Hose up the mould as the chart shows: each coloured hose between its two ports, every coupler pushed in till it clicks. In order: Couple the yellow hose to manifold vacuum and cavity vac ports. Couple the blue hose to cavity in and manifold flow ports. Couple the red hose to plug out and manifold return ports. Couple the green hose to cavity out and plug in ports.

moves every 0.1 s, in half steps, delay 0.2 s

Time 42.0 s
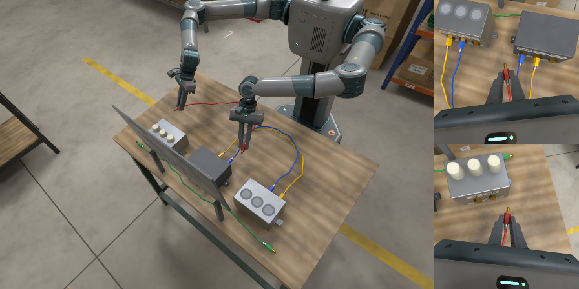C554 R426738480464591479449500586016e454671579 L496738417484591462408500540016e589667431

R500550464500460500500 L394552562500540502500
R500548470498472500500 L413550547500530502500
R495538476498482500500 L438542528500520502500
R495530480 L459532512
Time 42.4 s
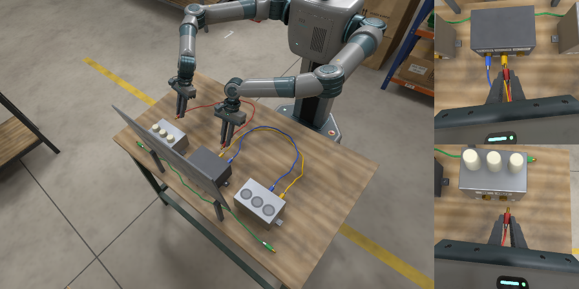C554 R425747473472591471428500569016e453676577 L475746428475591468422501563016e577674440

L478520503
R500508492
hold
R502498500
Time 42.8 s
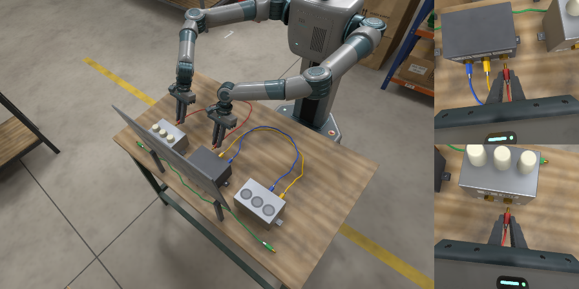C554 R424751471473591469425500566016e453679575 L470751429473591469425500566016e573678443

hold
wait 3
R504496500 L506496500
hold
hold
